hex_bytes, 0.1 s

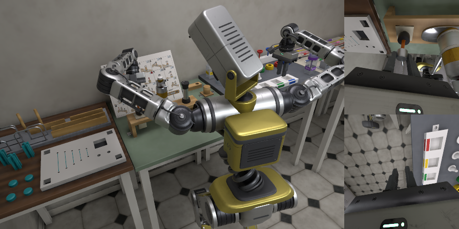R 511 554 1122, 0 100 0, -49 0 87, 20. L -214 570 988, 8 87 -49, 99 0 16, 28. Base. Camera 1535, -5 56 83, 100 8 0

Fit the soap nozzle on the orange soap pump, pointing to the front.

800800800800800800D1281280281F800800800CB5800800800
